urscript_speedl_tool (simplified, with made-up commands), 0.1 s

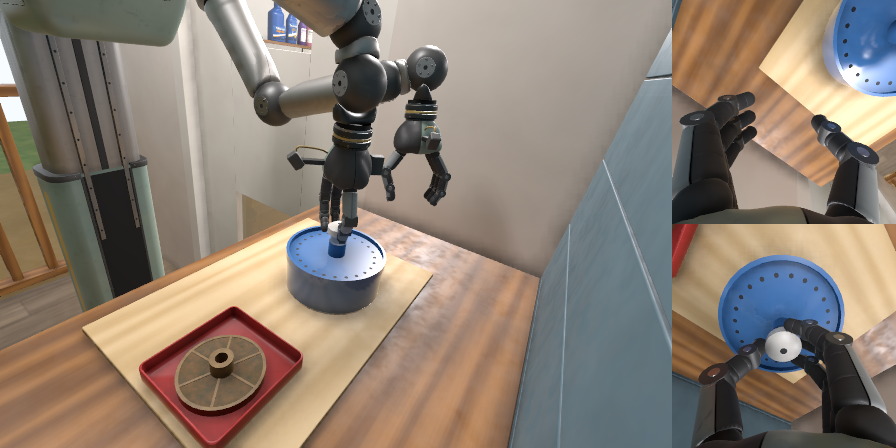R 36 264 494, 0 100 3, -21 -3 98, 35, tips 0 -28 144, 23 9 146, 0 25 146, -23 13 146. L 185 234 610, 9 99 -12, -100 9 0, 66, tips 0 42 145, 23 -41 147, 0 -41 147, -23 -41 147. Base. Camera 403, 5 47 88, 99 -11 0

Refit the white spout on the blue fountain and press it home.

right: speedl(in_tool([0.000, 0.000, 0.037, 0.00, 0.00, 0.00]), a=5)
right: rq_move(214)
right: set_thumb([0.000, 0.000, 0.000])
right: set_index([0.000, 0.000, 0.000])
right: set_middle([0.000, 0.000, 0.000])
right: set_ring([0.000, 0.000, 0.000])
left: speedl(in_tool([-0.001, 0.003, -0.003, 0.00, 0.00, 0.00]), a=5)
left: rq_move(122)
left: set_thumb([0.000, 0.000, 0.000])
left: set_index([0.000, 0.000, 0.000])
left: set_middle([0.000, 0.000, 0.000])
left: set_ring([0.000, 0.000, 0.000])
set_base([0.000, 0.000, 0.00])
